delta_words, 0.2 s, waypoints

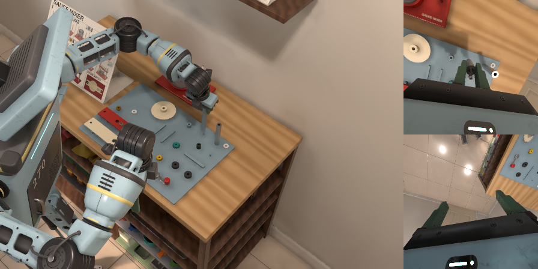R -111 1052 670, 0 100 0, 15 -1 99, 110. L 77 1296 1192, 18 95 25, 83 0 -56, 19. Base. Camera 1450, 4 77 63, 100 -5 0

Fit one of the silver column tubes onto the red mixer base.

R right 0 L left 13 up 37 away 28 ccw 6 close 8 B500500500
